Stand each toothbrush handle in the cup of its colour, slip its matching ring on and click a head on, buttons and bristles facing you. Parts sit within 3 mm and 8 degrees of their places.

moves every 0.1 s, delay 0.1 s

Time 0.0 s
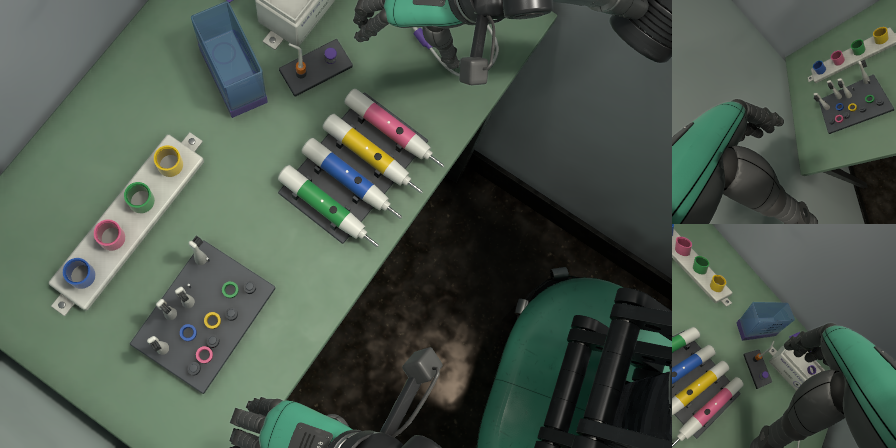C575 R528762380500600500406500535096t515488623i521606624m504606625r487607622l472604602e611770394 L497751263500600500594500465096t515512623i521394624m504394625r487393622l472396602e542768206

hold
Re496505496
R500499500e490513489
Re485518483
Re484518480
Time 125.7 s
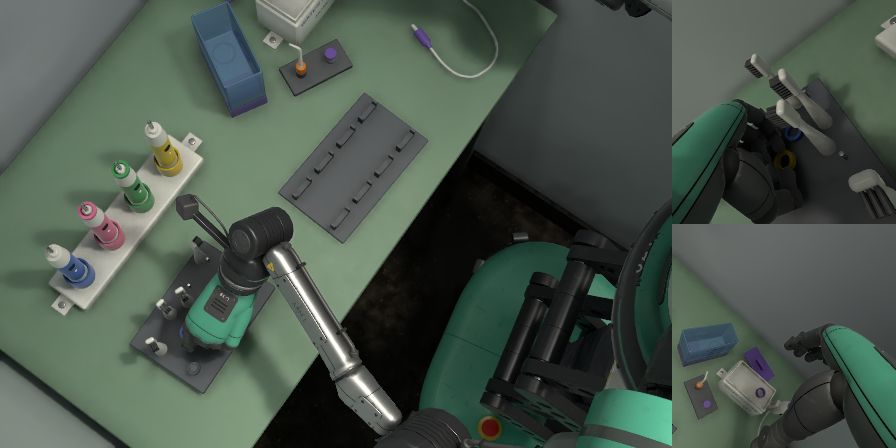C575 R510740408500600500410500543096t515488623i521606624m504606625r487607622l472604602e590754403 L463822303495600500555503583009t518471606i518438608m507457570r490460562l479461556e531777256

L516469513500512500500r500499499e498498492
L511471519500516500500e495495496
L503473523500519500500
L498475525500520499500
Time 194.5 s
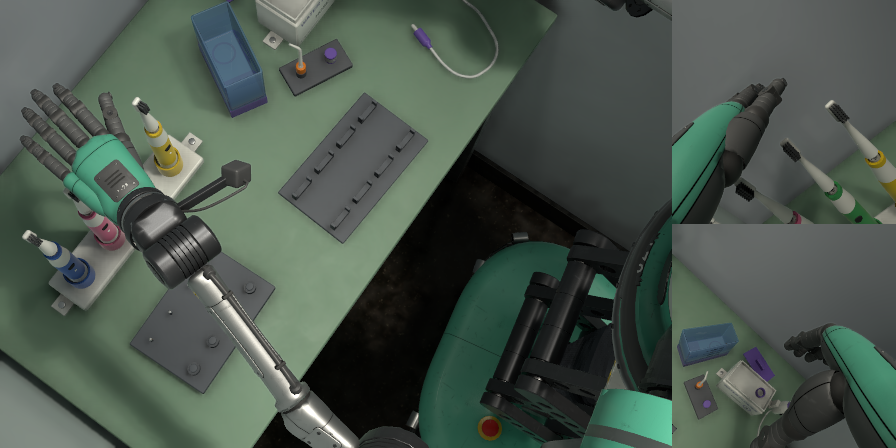C575 R511740408500600500410500543096t515488623i521606624m504606625r487607622l472604602e590754403 L437767346468588534561547436030t558397574i527357597m504347602r483355597l460377585e519759250

L507513543501499501500
L505512536
L504511529500499500500t497499500
L503511519t500500501
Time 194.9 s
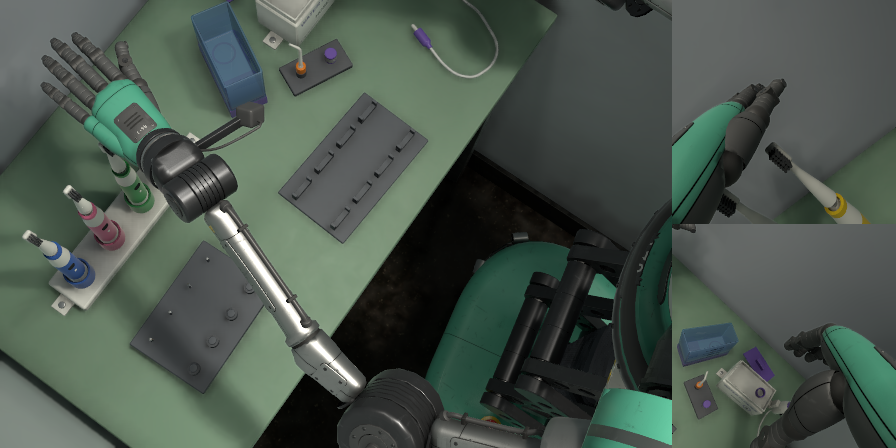C575 R511740408500600500410500543096t515488623i521606624m504606625r487607622l472604602e590754403 L439773363467588534562548437030t556396574i527357597m504347602r483355597l460377585e521759265

L503510512t501500500
L501511505t501500500
L500512501
L500510500t501500500
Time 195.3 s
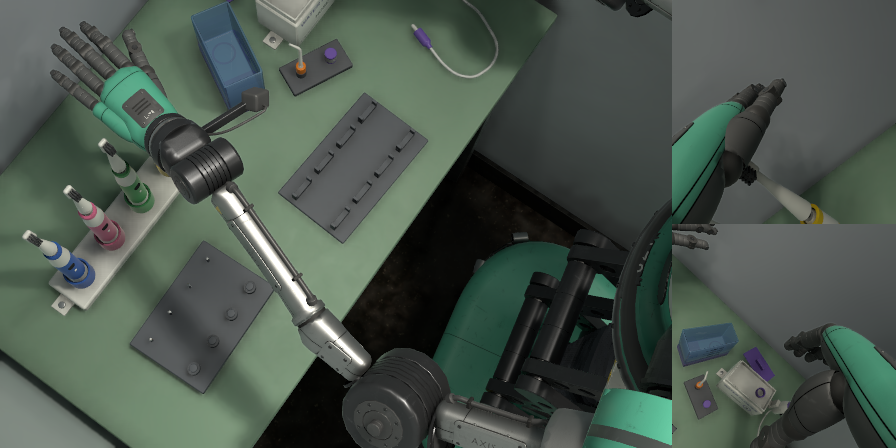C575 R511740408500600500410500543096t515488623i521606624m504606625r487607622l472604602e590754403 L440778368467588534562547438029t556396574i527357597m504347602r483355597l460377585e522759271

L501507500
L502506501
L503507502t499500500
L501510502t498499500
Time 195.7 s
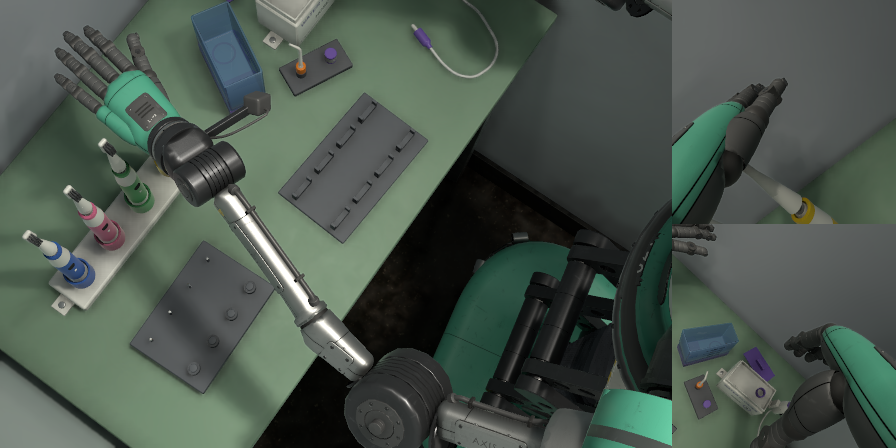C575 R511740408500600500410500543096t515488623i521606624m504606625r487607622l472604602e590754403 L440780369467588534562548438030t558397574i527357597m504347602r483355597l460377585e523760271

L499513501
L498517500
L497520499
L497524499t501501500
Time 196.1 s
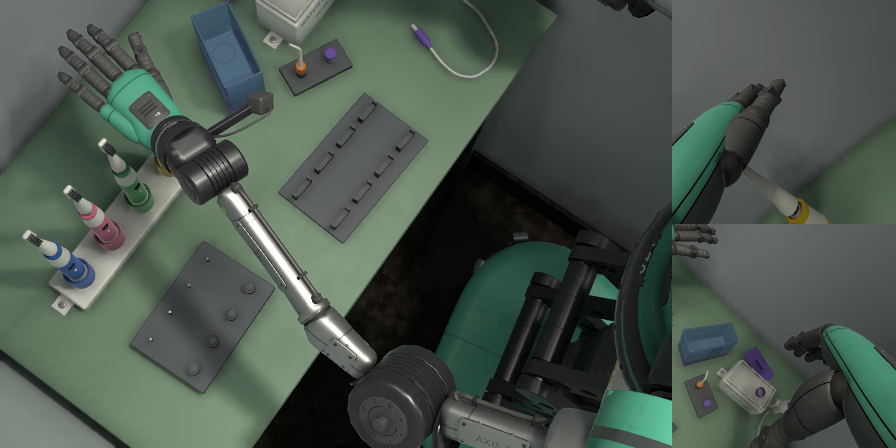C575 R511740407500600500410500543096t515488623i521606624m504606625r487607622l472604602e590754403 L441781369467588534562548437029t556396574i527357597m504347602r483355597l460377585e523760272

L497522500
L497521499t499500500
hold
hold
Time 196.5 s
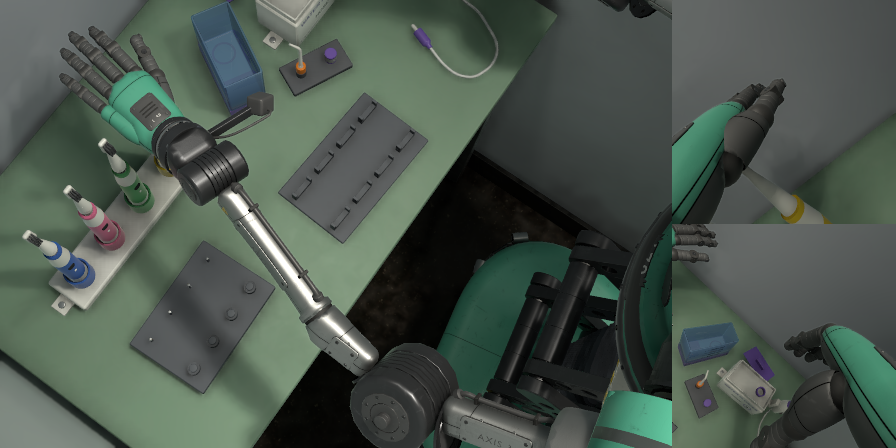C575 R512740407500600500410500543096t515488623i521606624m504606625r487607622l472604602e590754403 L441783369467588533562547437030t556396574i527357597m504347602r483355597l460377585e524760273

hold
L497510498
L497499498
L496488499e496497495
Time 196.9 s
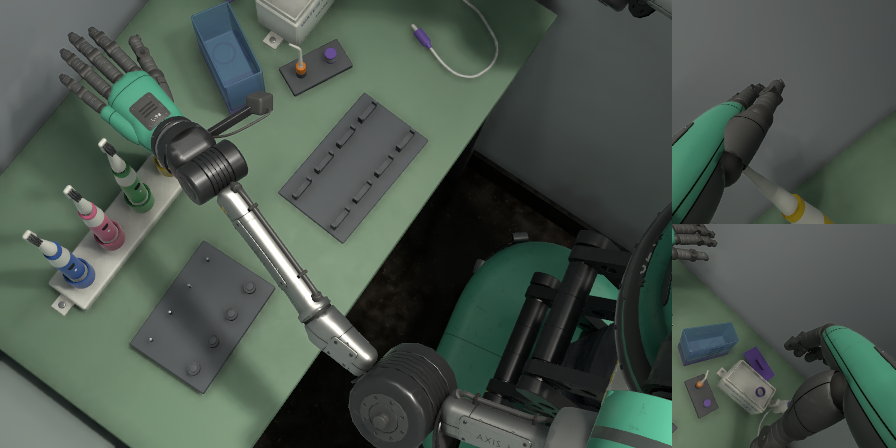C575 R511740407500600500410500543096t515488623i521606624m504606625r487607622l472604602e590754403 L440783369467589533562546437029t555396574i527357597m504347602r483355597l460377585e523759273

L497480498502499501500e495494495
L493476490502493501500
L488479480501487501500
L484491475500485501500
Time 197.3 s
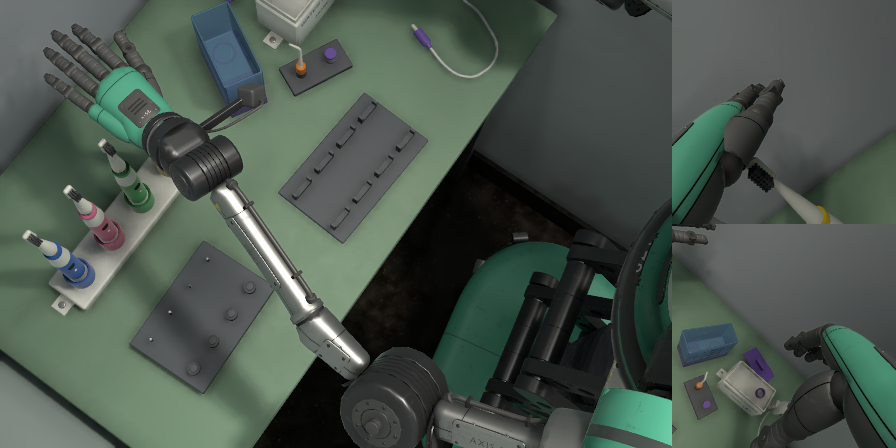C575 R511740408500600500410500543096t515488623i521606624m504606625r487607622l472604602e590754403 L437775366465588532566547442029t555396574i527357597m504347602r483355597l460377585e522758271

L482502475500485500500
L481507476500485500500
L483507478500485500500
L491509487500491500500
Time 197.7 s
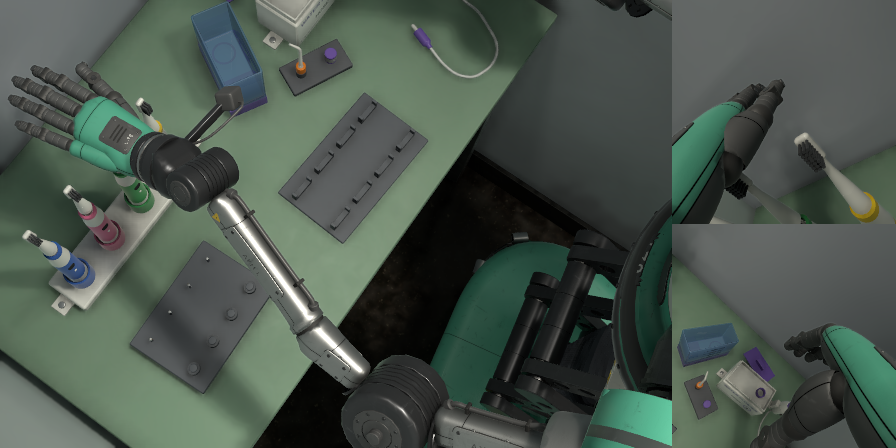C575 R510740408500600500410500543096t515488623i521606624m504606625r487607622l472604602e590754403 L429776355458588523578548459029t555396574i527357597m504347602r483355597l460377585e522759269

L498511496
L500510499
L500508500
L501507500
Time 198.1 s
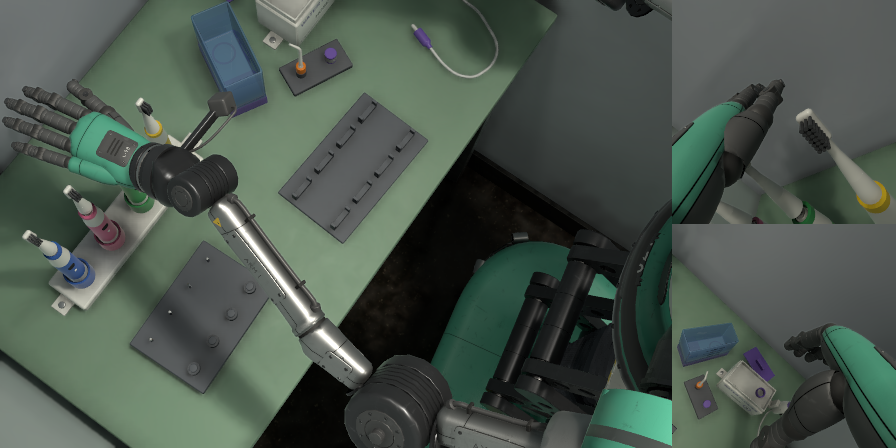C575 R511740408500600500410500543096t515488623i521606624m504606625r487607622l472604602e590754403 L428780353457588521580548463029t555396574i527357597m504347602r483355597l460377585e523761269

L501507500
L500510500
L499514500
L498517500
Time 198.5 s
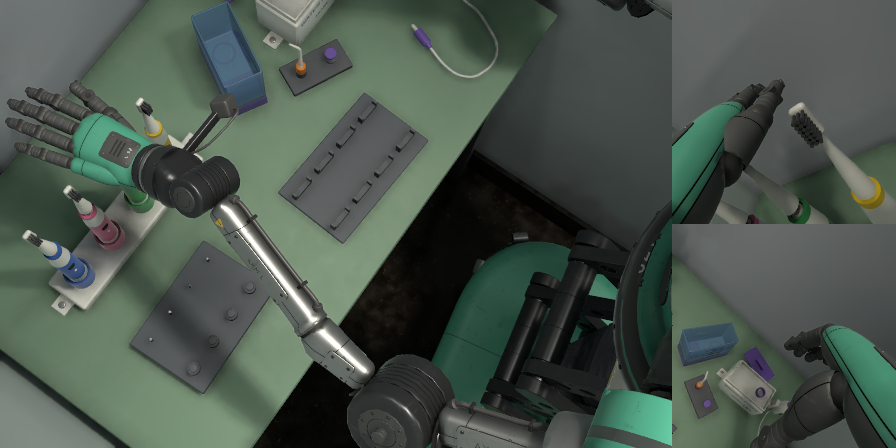C575 R511740407500600500410500543096t515488623i521606624m504606625r487607622l472604602e590754403 L428781353457588521579548463029t555396574i527357597m504347602r483355597l460377585e523761270

L497520499
L497523499
L497520500
L498521499
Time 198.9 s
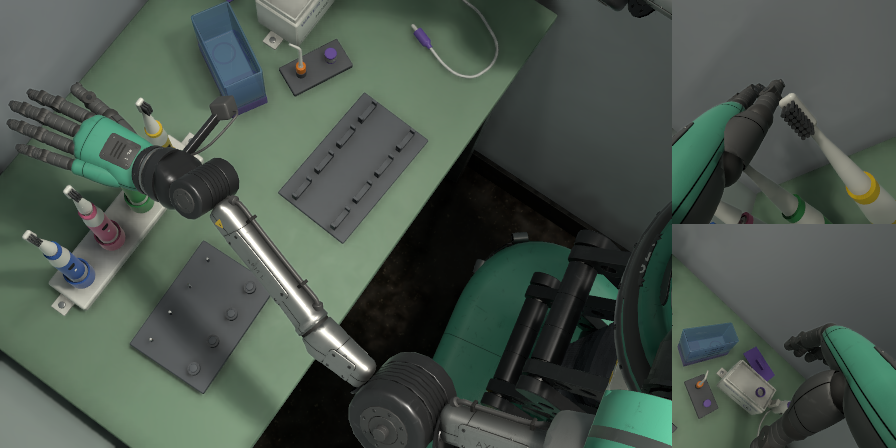C575 R511740407500600500410500543096t515488623i521606624m504606625r487607622l472604602e590754403 L428783353457588521579548462029t555396574i527357597m504347602r483355597l460377585e524761271

L498521499500499500500
L497521499
hold
hold
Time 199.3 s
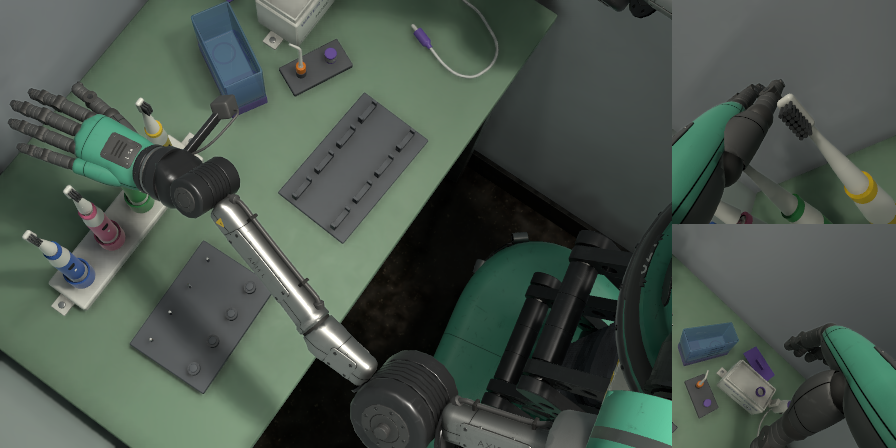C575 R511740407500600500410500543096t515488623i521606624m504606625r487607622l472604602e590754403 L428783353458588521580547462029t555396574i527357597m504347602r483355597l460377585e524761271

hold
hold
hold
L497510498
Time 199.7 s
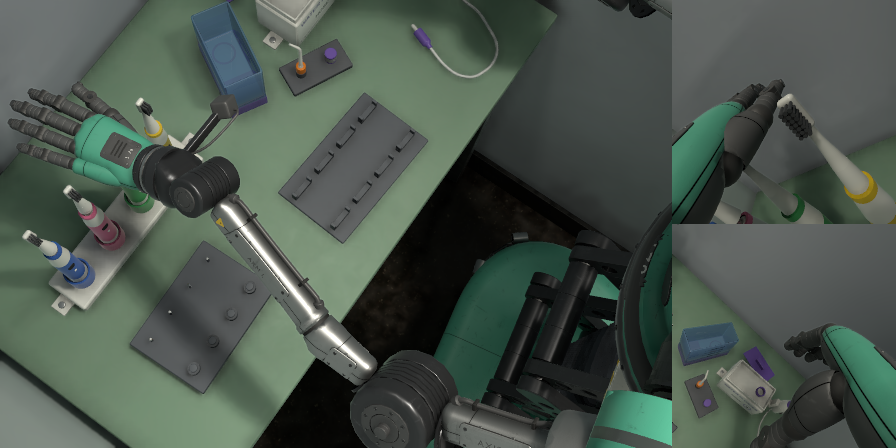C575 R512740407500600500410500543096t515488623i521606624m504606625r487607622l472604602e590754403 L428783353458588521580547462029t555396574i527357597m504347602r483355597l460377585e524761271

L497499498
L496489499
L497480498e495493495
L492477486
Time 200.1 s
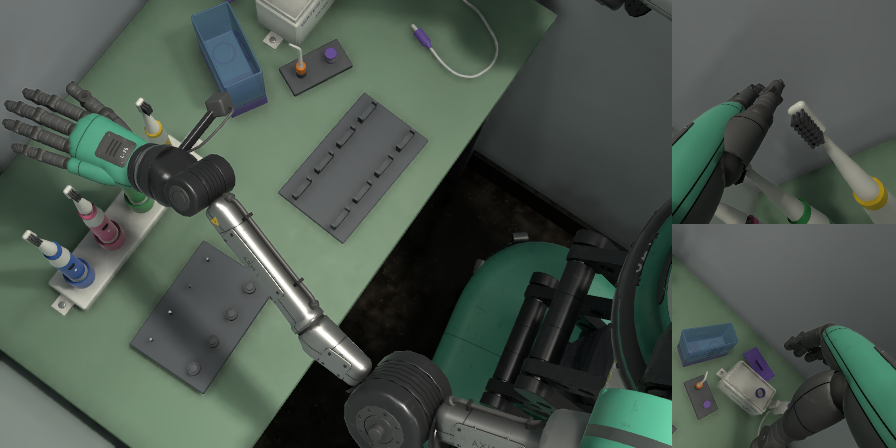C575 R510741408500600500410500543096t515488623i521606624m504606625r487607622l472604602e590754403 L427780353458588520580547463029t555396574i527357597m504347602r483355597l460377585e523761270

L485482472
L481494466
L480505467
L487512480
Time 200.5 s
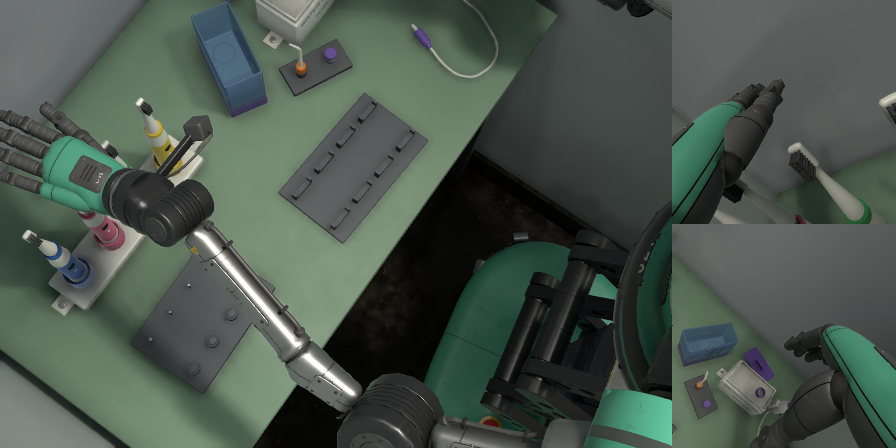C575 R511740407500600500410500543096t515488623i521606624m504606625r487607622l472604602e590754403 L420775340457588521580548463029t555396574i527357597m504347602r483355597l460377585e520759262

L496513493
L501510501
L501507502
L500506502
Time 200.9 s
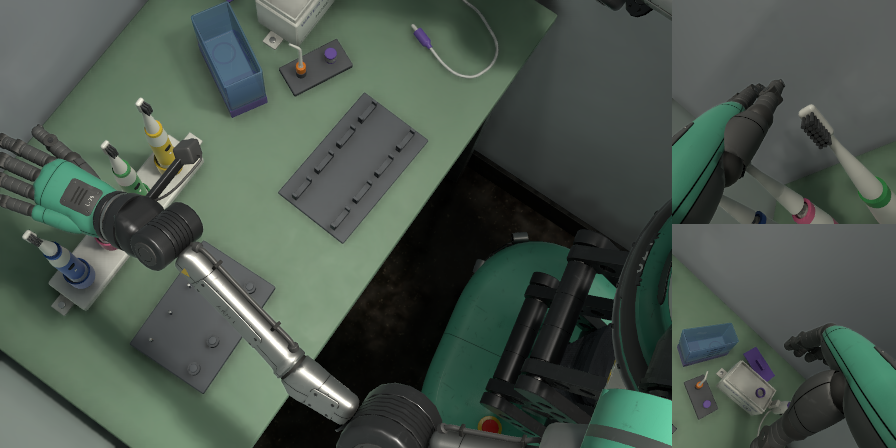C575 R511740408500600500410500543096t515488623i521606624m504606625r487607622l472604602e590754403 L419779338457588521580548463029t555396574i527357597m504347602r483355597l460377585e520760261

L499507501
L499510501
L499514501
L498517500
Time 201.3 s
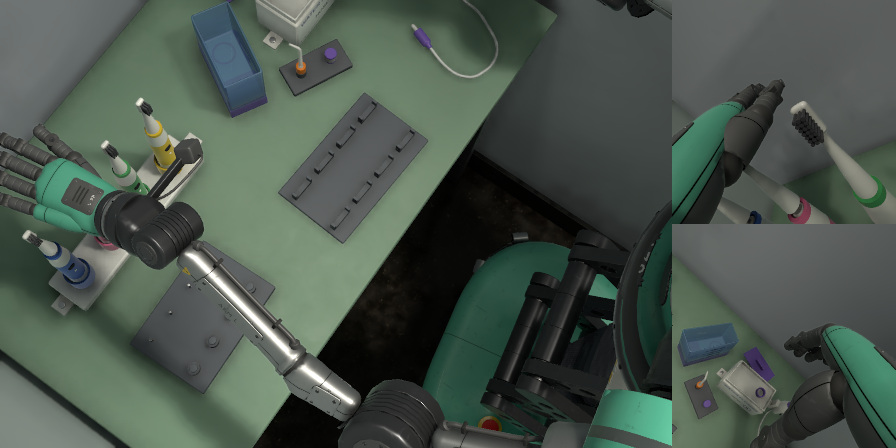C575 R511740407500600500410500543096t515488623i521606624m504606625r487607622l472604602e590754403 L419781339457588521579548463029t555396574i527357597m504347602r483355597l460377585e521760263

L497520499
L497524499
L497522500
L498521499
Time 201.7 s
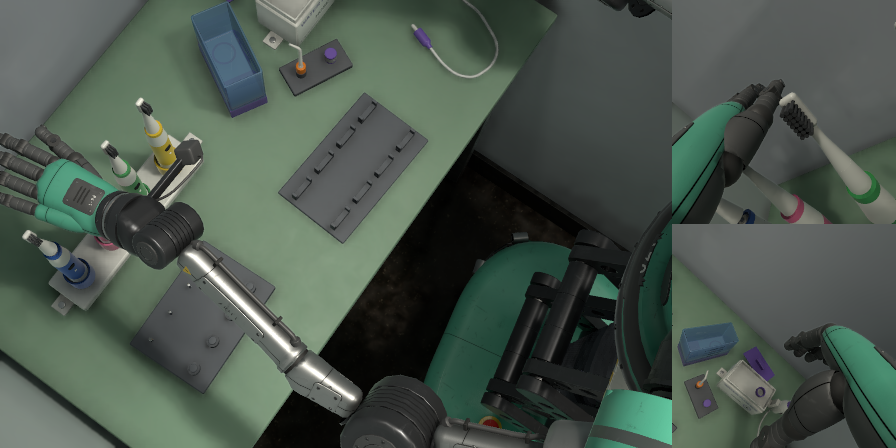C575 R511740407500600500410500543096t515488623i521606624m504606625r487607622l472604602e590754403 L418783339457588521579548462029t555396574i527357597m504347602r483355597l460377585e521760264

hold
hold
hold
L497510498
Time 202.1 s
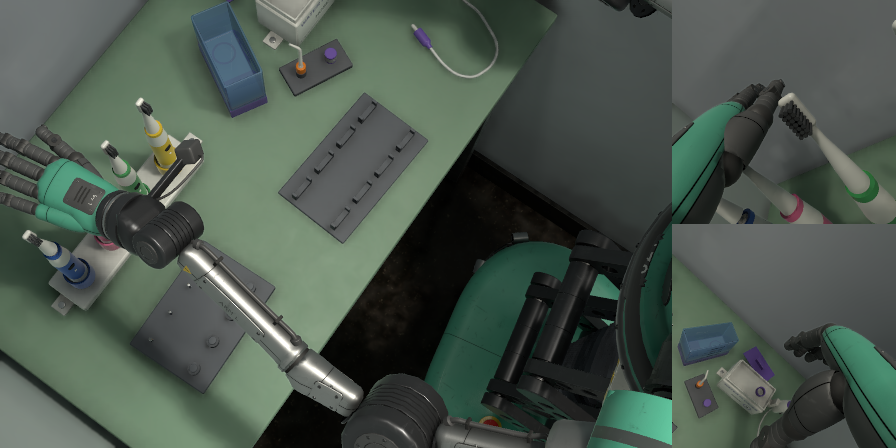C575 R512740407500600500410500543096t515488623i521606624m504606625r487607622l472604602e590754403 L419783339458588521580547462029t555396574i527357597m504347602r483355597l460377585e521759264

L497499498
L496489499
L496480497
L491477486
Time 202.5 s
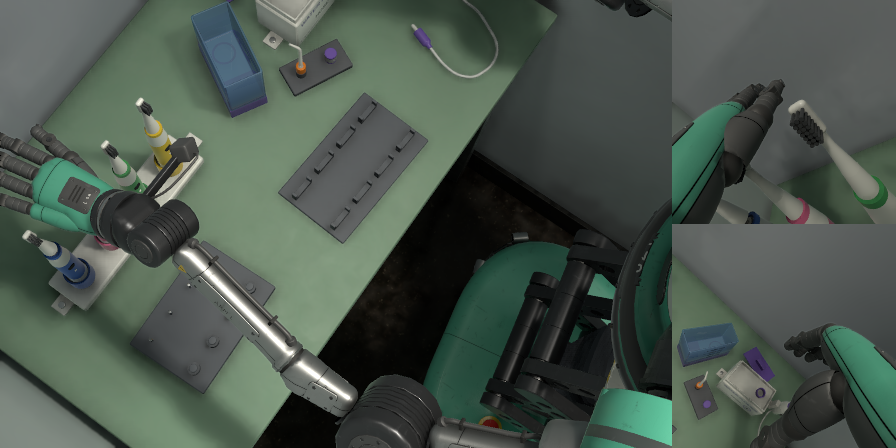C575 R510741408500600500410500543096t515488623i521606624m504606625r487607622l472604602e590754403 L417780339458588520580547463029t555396574i527357597m504347602r483355597l460377585e520759263

L483482473
L478495467
L478505468
L487512480
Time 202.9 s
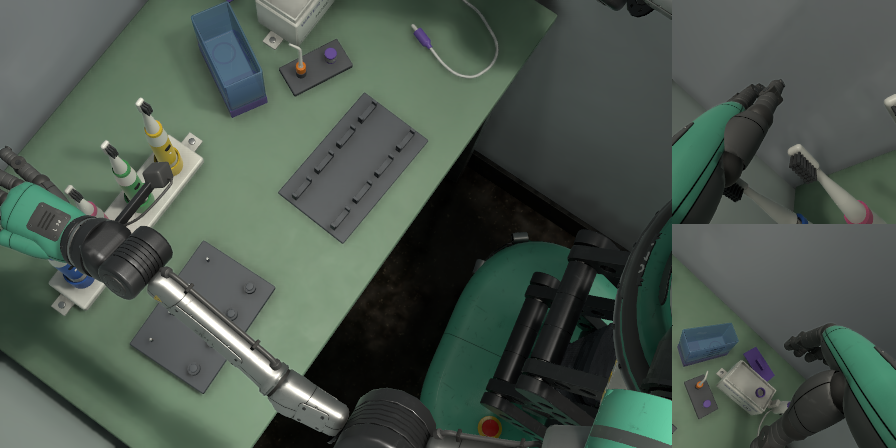C575 R511740407500600500410500543096t515488623i521606624m504606625r487607622l472604602e590754403 L410775328457588521580548463029t555396574i527357597m504347602r483355597l460377585e518755260

L496512493
L501510501
L501507502
L501506503
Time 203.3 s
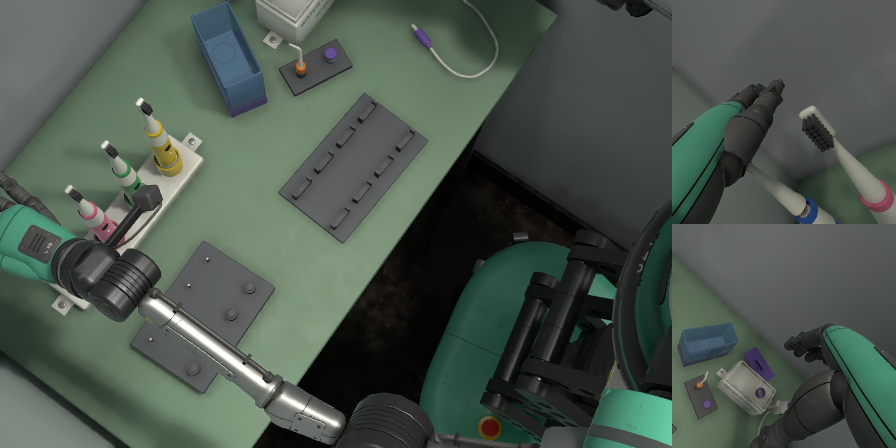C575 R511740408500600500410500543096t515488623i521606624m504606625r487607622l472604602e590754403 L408780325457588521580548463029t555396574i527357597m504347602r483355597l460377585e518756259

L501507502
L501510501
L500513500
L498517500
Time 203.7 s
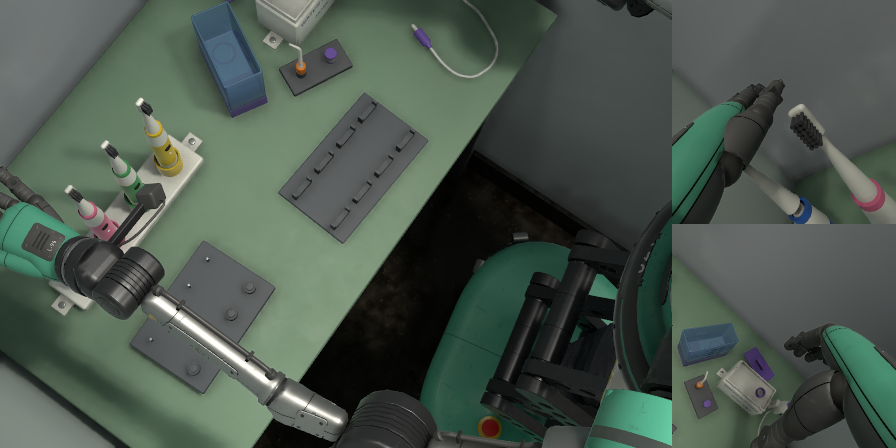C575 R511740407500600500410500543096t515488623i521606624m504606625r487607622l472604602e590754403 L409780325457588521579548463029t555396574i527357597m504347602r483355597l460377585e518756259

L497521500
L497524499
L497523499
L498521498
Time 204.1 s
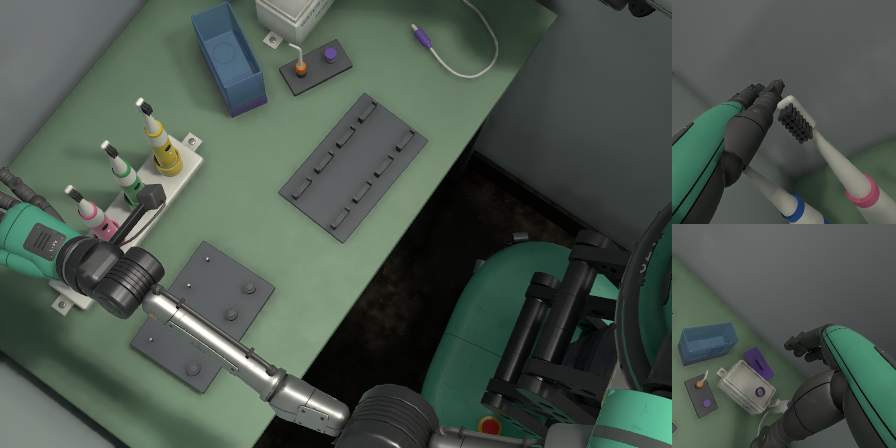C575 R511740408500600500410500543096t515488623i521606624m504606625r487607622l472604602e590754403 L408782326457588521579548463029t555396574i527357597m504347602r483355597l460377585e518756261

L498521498
hold
hold
L497510498
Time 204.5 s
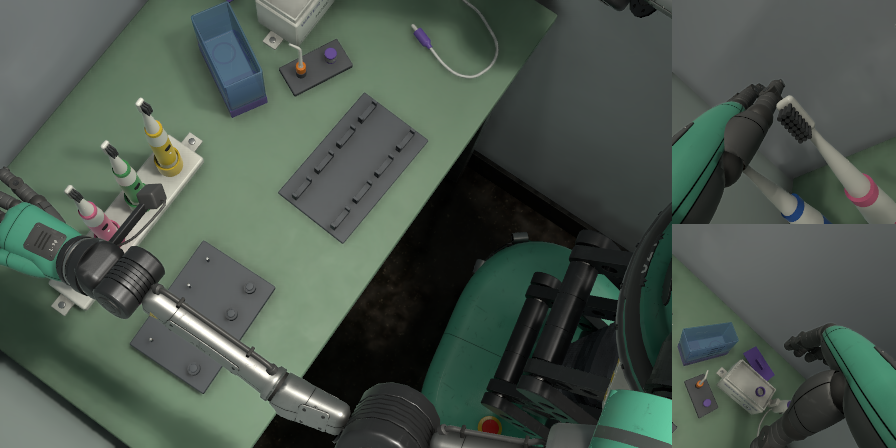C575 R512740407500600500410500543096t515488623i521606624m504606625r487607622l472604602e590754403 L408783326457588521579548462029t555396574i527357597m504347602r483355597l460377585e518755261

L497499498e498500494
L497489499
L498480499
L501477499
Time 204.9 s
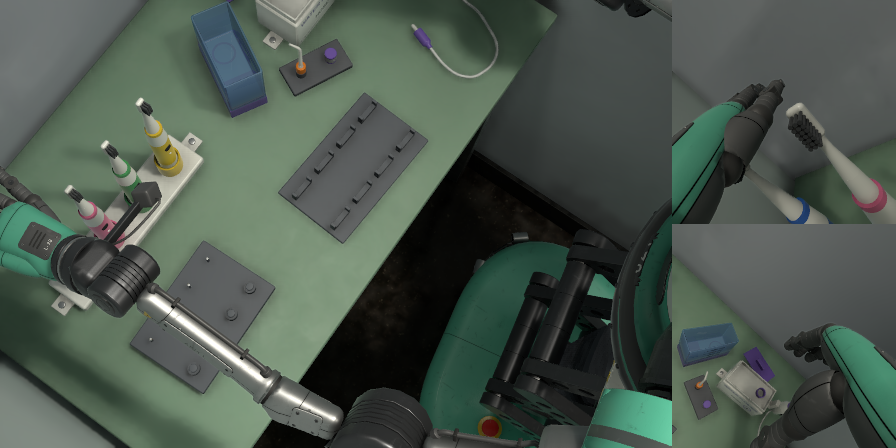C575 R510741408500600500410500543096t515488623i521606624m504606625r487607622l472604602e590754403 L407780325458588520580547463029t555396574i527357597m504347602r483355597l460377585e518755260

L504480498
L510483492500503500500
L517482484500507500500
L524481477500512500500
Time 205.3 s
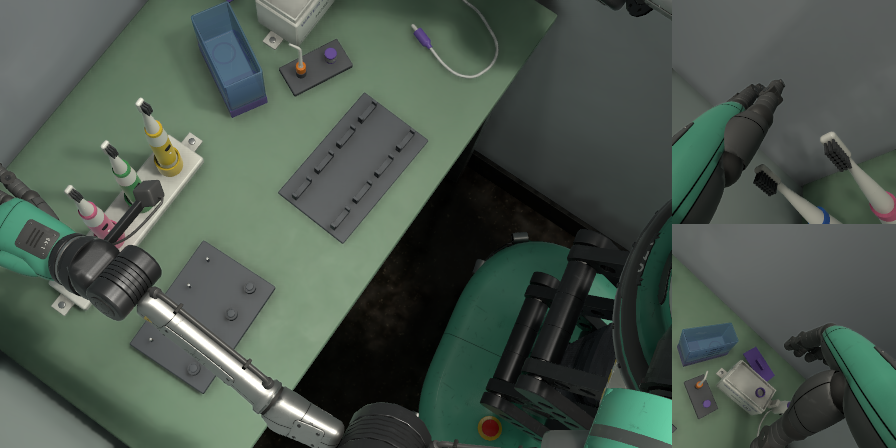C575 R511740408500600500410500543096t515488623i521606624m504606625r487607622l472604602e590754403 L411771323458588522578548460029t555396574i527357597m504347602r483355597l460377585e517754256

L529479473500516500500
L530478473500517499500
L529480476500516499500
L525483480500513499500
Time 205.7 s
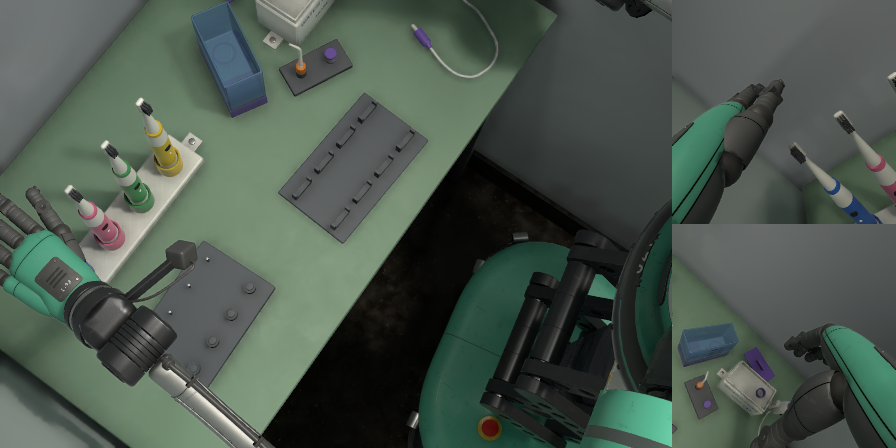C575 R511740407500600500410500543096t515488623i521606624m504606625r487607622l472604602e590754403 L423762313463588530568548444029t555396574i527357597m504347602r483355597l460377585e519757237

L520487484500510499500
L514490487500507499500
L510493491
L506497495
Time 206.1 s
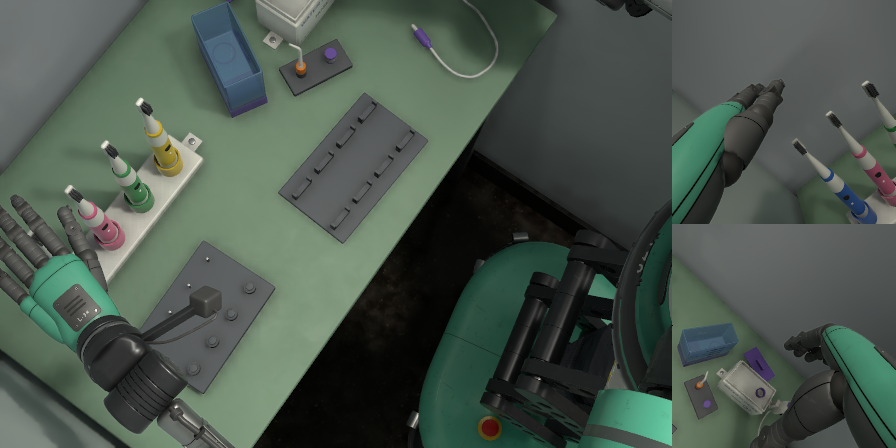C575 R511740408500600500410500543096t515488623i521606624m504606625r487607622l472604602e590754403 L431757306467588535560548436029t555396574i527357597m504347602r483355597l460377585e522756226

hold
L500500500500501500500
hold
hold
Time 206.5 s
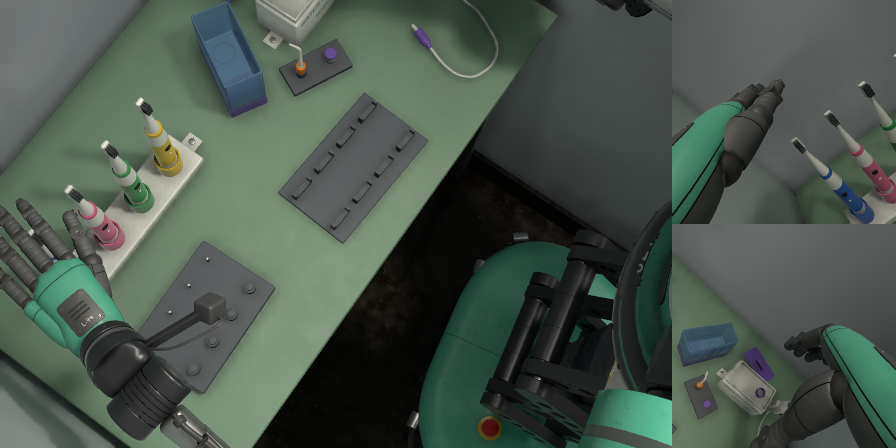C575 R511740408500600500410500543096t515488623i521606624m504606625r487607622l472604602e590754403 L432757306467588535559548435029t555396574i527357597m504347602r483355597l460377585e522756224

hold
hold
hold
hold
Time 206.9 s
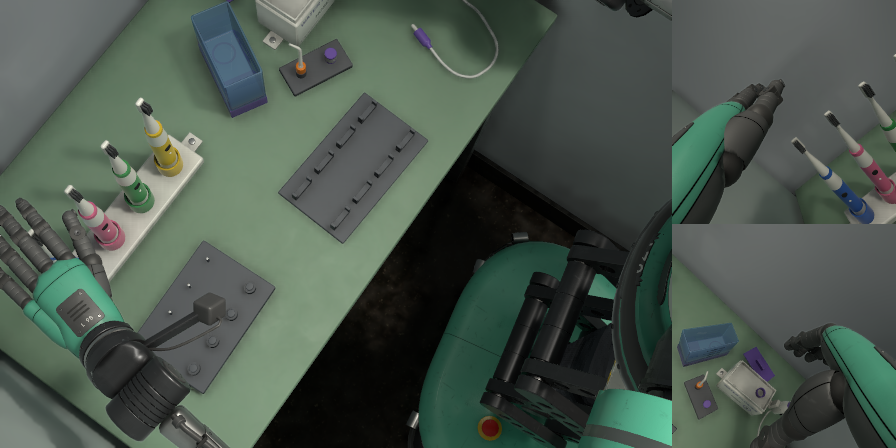C575 R511740408500600500410500543096t515488623i521606624m504606625r487607622l472604602e590754403 L432757306467588535559548435029t555396574i527357597m504347602r483355597l460377585e522756224

hold
hold
hold
hold
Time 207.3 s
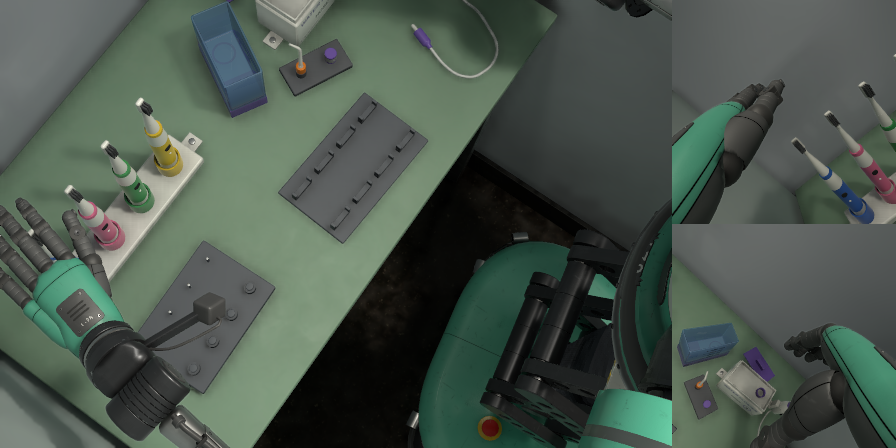C575 R511740408500600500410500543096t515488623i521606624m504606625r487607622l472604602e590754403 L432757306467588535559548435029t555396574i527357597m504347602r483355597l460377585e522756224

hold
hold
hold
hold
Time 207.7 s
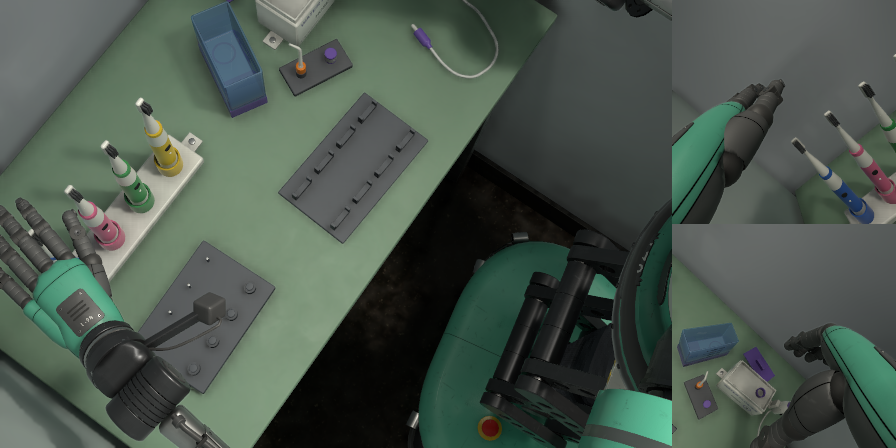C575 R511740408500600500410500543096t515488623i521606624m504606625r487607622l472604602e590754403 L432757306467588535559548435029t555396574i527357597m504347602r483355597l460377585e522756224

done
